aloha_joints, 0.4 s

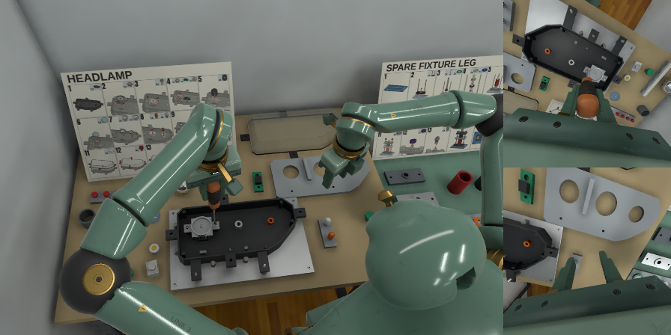R joints 135 29 -102 109 -98 101 -151, 478 -97 129, 1 0 -100, 27 -96 0, 44. L joints 148 42 -111 103 -97 113 -163, 503 210 201, 0 0 -100, 2 100 0, 29. Torso joints 170. Base. Camera 89 314 902, 52 -24 -82, -37 -93 4
[2.588, 0.740, -1.929, 1.793, -1.689, 1.975, -2.844, 0.26, 2.356, 0.512, -1.788, 1.904, -1.714, 1.766, -2.634, 0.40, 0.170, 0.000, 0.000, 0.000]

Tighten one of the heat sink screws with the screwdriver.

[2.598, 0.733, -1.926, 1.785, -1.695, 1.995, -2.734, 0.00, 2.357, 0.513, -1.788, 1.906, -1.714, 1.766, -2.633, 0.40, 0.170, 0.000, 0.000, 0.000]
